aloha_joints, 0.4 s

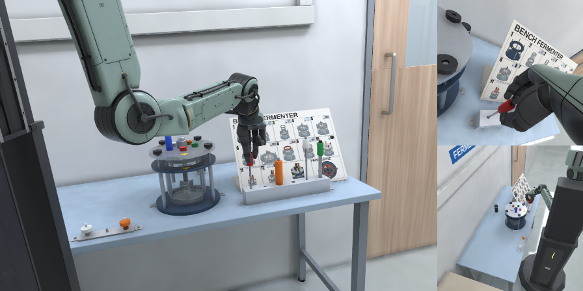R joints -34 2 98 16 -67 -28, 449 339 168, 0 0 -100, 50 87 0, 29, tips 20 32 149, 30 80 150, 8 80 150, -13 49 80. Torso joints 824. Base. Camera 195 -532 439, 17 96 -24, 98 -19 -8
[-0.601, 0.033, 1.719, 0.287, -1.173, -0.484, 0.26, 0.020, 0.032, 0.149, 0.030, 0.080, 0.150, 0.008, 0.080, 0.150, -0.013, 0.049, 0.080, 0.824, 0.000, 0.000, 0.000]

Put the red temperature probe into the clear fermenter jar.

[-0.601, 0.032, 1.720, 0.287, -1.172, -0.484, 0.17, 0.020, 0.037, 0.149, 0.030, 0.076, 0.150, 0.008, 0.075, 0.150, -0.013, 0.049, 0.080, 0.824, 0.000, 0.000, 0.000]
